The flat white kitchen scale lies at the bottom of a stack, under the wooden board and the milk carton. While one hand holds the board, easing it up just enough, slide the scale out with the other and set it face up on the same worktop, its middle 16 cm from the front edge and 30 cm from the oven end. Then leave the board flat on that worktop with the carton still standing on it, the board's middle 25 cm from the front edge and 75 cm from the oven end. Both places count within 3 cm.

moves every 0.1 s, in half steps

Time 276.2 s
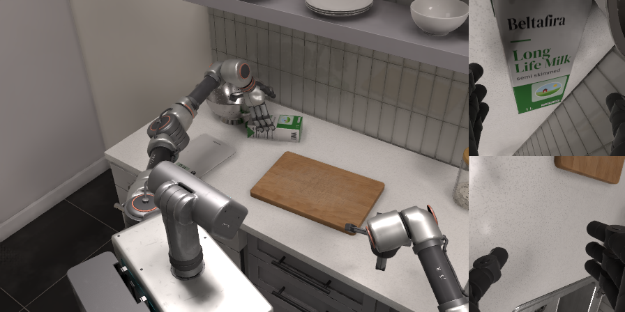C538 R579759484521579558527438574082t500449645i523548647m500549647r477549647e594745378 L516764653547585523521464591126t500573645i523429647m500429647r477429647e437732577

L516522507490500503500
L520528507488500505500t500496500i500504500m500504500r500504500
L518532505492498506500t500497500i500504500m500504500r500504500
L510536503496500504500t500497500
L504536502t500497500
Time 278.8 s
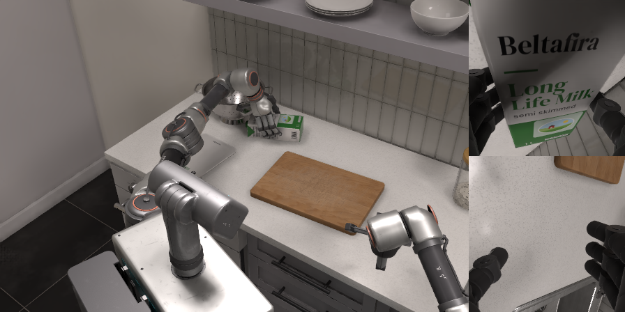C538 R579759484521579558527438574082t500449645i523548647m500549647r477549647e594745378 L520776652543589516521472594085t500553646i523448647m500450647r477451647e445734576

L499452452
L499454448
L499458448
L500464458
L500472470
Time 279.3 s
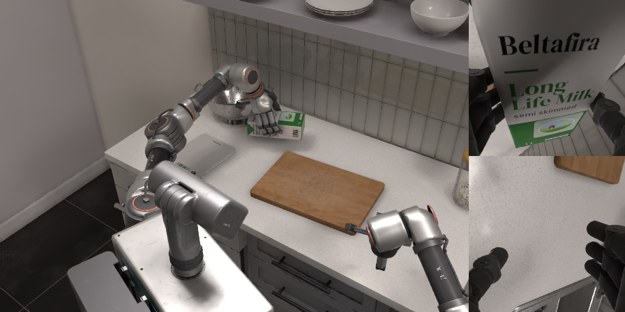C538 R579759484521579558527438574082t500449645i523548647m500549647r477549647e594745378 L520765639543589517521472594085t500552646i523449647m500450647r477452647e433733577

L501484484
L500492496
hold
hold
hold
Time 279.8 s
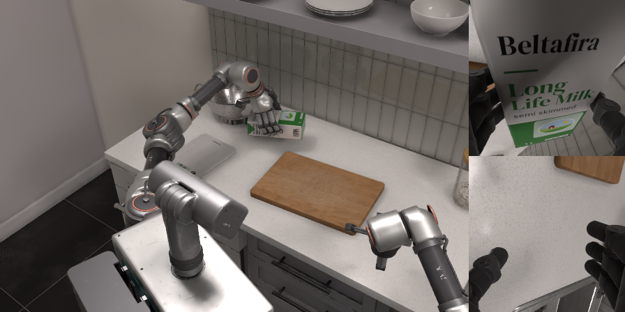C538 R579759484521579558527438574082t500449645i523548647m500549647r477549647e594745378 L520762637543589516521472594085t500553646i523449647m500450647r477452647e432732577

hold
L500496498
hold
L498494498
L498494498
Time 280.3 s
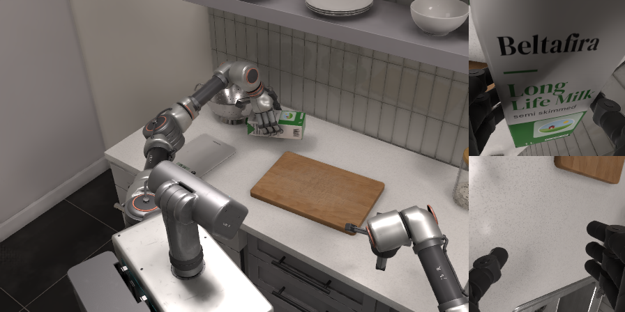C538 R579759484521579558527438574082t500449645i523548647m500549647r477549647e594745378 L520762637544589516521472594085t500553646i523449647m500450647r477452647e432732577

hold
hold
L500496494502504500500
L503494488506506502500
L505490480512510505500
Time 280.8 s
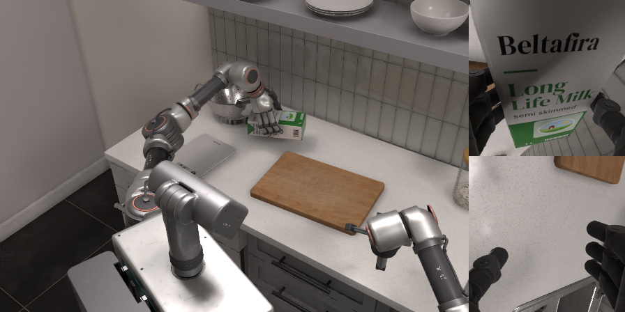C538 R579759484521579558527438574082t500449645i523548647m500549647r477549647e594745378 L520762636543589517524471593085t500553646i523449647m500450647r477452647e431732577

L506486472518516507500
L508484466522520507500
L508484464526522508500
L508484462525522510500
L508484462525524510500
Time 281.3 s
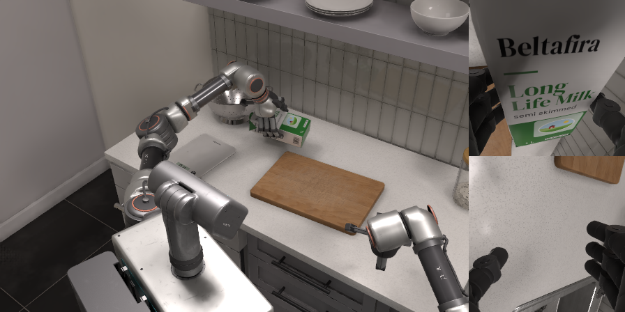C538 R579759484521579558527438574082t500449645i523548647m500549647r477549647e594745378 L523759627541587528543455578085t500553646i523449647m500450647r477452647e427731577

L510484463523524509500
L510484461524522507500
L508484460526522508500
L506484462525524510500
L508484462523524509500
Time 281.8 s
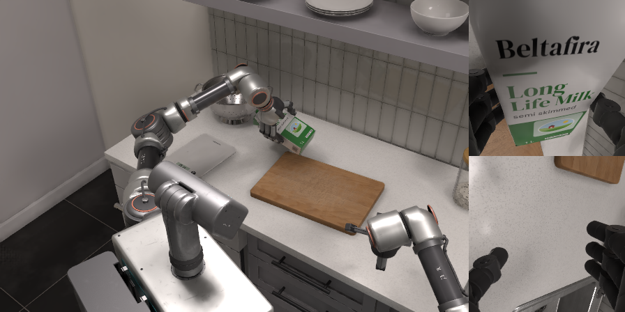C538 R579759484521579558527438574082t500449645i523548647m500549647r477549647e594745378 L525755617541582540563443553085t500553645i523449646m500450647r477452647e423730577

L508486462524522507500
L508486462524522507500
L508486462526524508500
L508486462526524508500e494488500
L506486464523522509500
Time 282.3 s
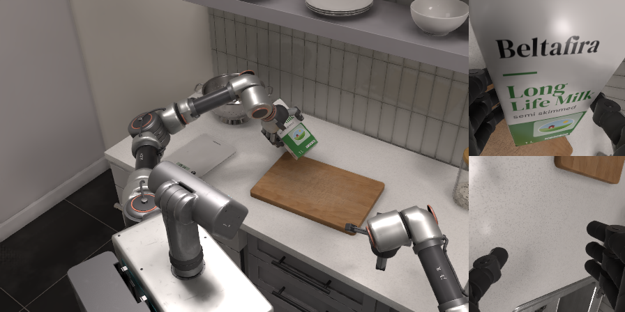C538 R579759484521579558527438574082t500449645i523548647m500549647r477549647e594745378 L528752607544574550576439523085t500553645i523449646m500450647r477452647e422728577

L506484464523522509500
L508486464526522508500
L508488462526522508500
L506490462524524507500
L508494460523524509500
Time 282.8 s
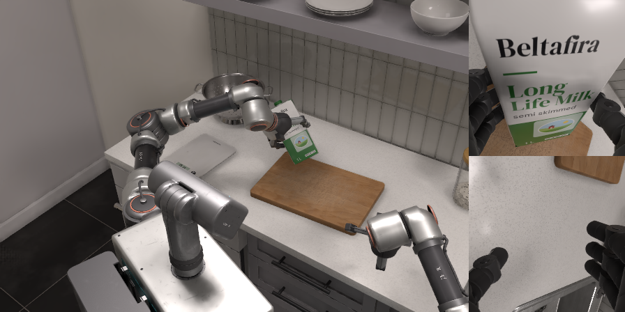C538 R579759484521579558527438574082t500449645i523548647m500549647r477549647e594745378 L530749598549566557583444494085t500553645i523449646m500450647r477452647e421727577

L510498459525522510500
L513502457526522508500
L513504457526524508500
L513506457526524508500
L513506455526522508500
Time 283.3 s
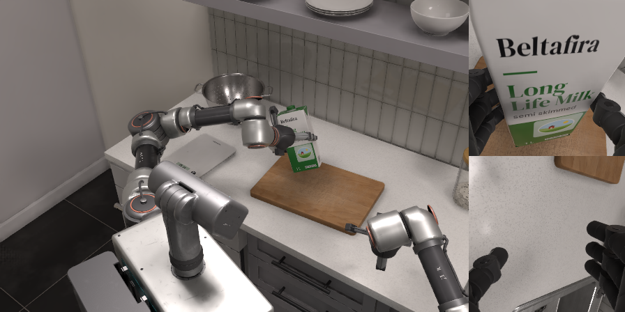C538 R579759484521579558527438574082t500449645i523548647m500549647r477549647e594745378 L534749587557556560582457462085t500553645i523449647m500450647r477452647e422728577

L513506455523522509500
L513506457523524509500
L513506457526524508500
L513506457526522508500
L513506457525522510500e516492501
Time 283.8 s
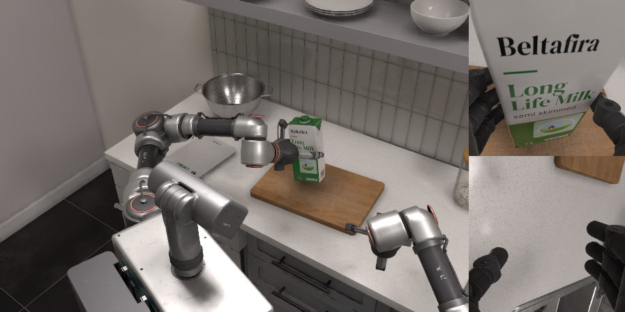C538 R579759484521579558527438574082t500449645i523548647m500549647r477549647e594745378 L538752574566546559573479435085t500553645i523449647m500450647r477452647e425728577

L512504459525522510500
L510504463524520507500
L508504468520518505500
L505502478512514505500
L503500486508508502500
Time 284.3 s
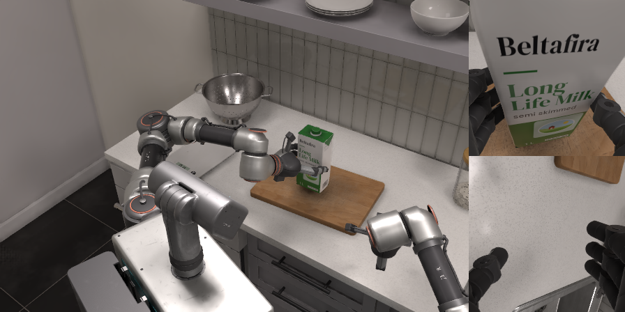C538 R579759484521579558527438574082t500449645i523548647m500549647r477549647e594745378 L541753565574540555560498420085t500553645i523449647m500450647r477452647e427728577

hold
L500498498
L500498498500500500500
hold
hold
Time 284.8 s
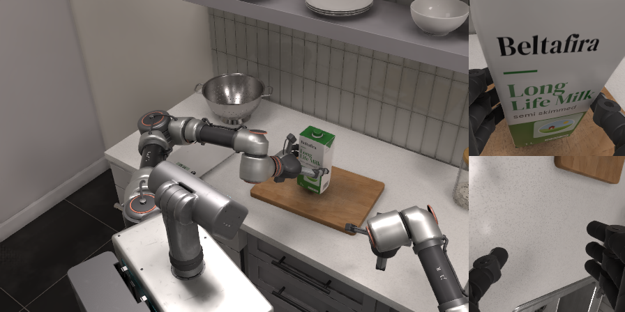C538 R579759484521579558527438574082t500449645i523548647m500549647r477549647e594745378 L542754564574539555559500420085t500553645i523449647m500450647r477452647e428728577

L498506500
L498514500
L498518500
L500516500
L500514498
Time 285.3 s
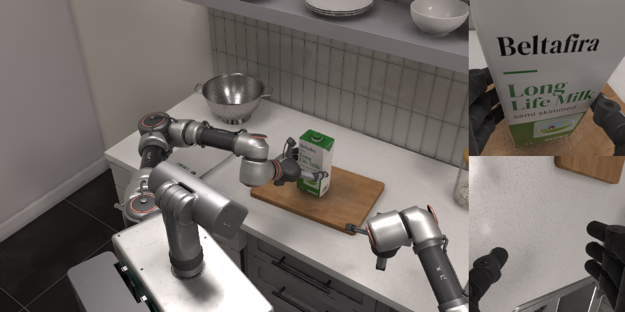C538 R579759484521579558527438574082t500449645i523548647m500549647r477549647e594745378 L541758564574539555559500420085t500553645i523449647m500450647r477452647e428730577

L500510498
L498506498
L498504498
L498502500
L500500500
